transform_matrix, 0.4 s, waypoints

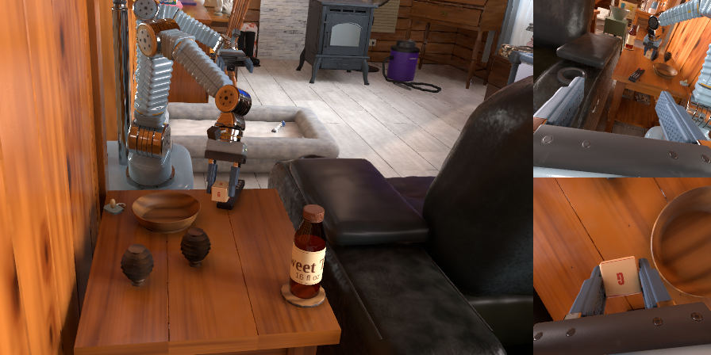R 241 -635 94, -15 -40 -90, -93 36 -1, 43. L 364 51 251, 10 -98 -16, -99 -11 4, 94. Camera 102 -1776 645, 20 89 -40, 98 -18 7
right matrix: -0.327 -0.933 -0.148 0.241 -0.844 0.359 -0.399 -0.635 0.425 -0.006 -0.905 0.094; gripper: 0.043
left matrix: 0.061 -0.993 0.105 0.364 -0.149 -0.113 -0.982 0.051 0.987 0.044 -0.155 0.251; gripper: 0.094

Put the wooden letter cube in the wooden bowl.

right matrix: -0.668 -0.675 -0.313 0.164 -0.610 0.738 -0.289 -0.607 0.426 -0.002 -0.905 0.091; gripper: 0.033
left matrix: 0.060 -0.993 0.105 0.363 -0.149 -0.113 -0.982 0.050 0.987 0.043 -0.154 0.251
